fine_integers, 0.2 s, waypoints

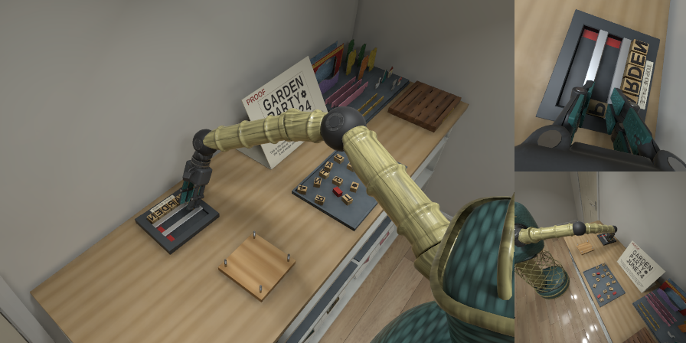R 960 -160 54, -1 43 -90, 100 4 0, 31. Base. Camera 124 343 1149, 50 -50 -71, -70 -71 1
95959,-16002,5433,-19391,-20097,-4343,3102,0,0,0

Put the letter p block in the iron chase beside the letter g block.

95985,-16040,5190,-19387,-20095,-4345,4602,1,0,2
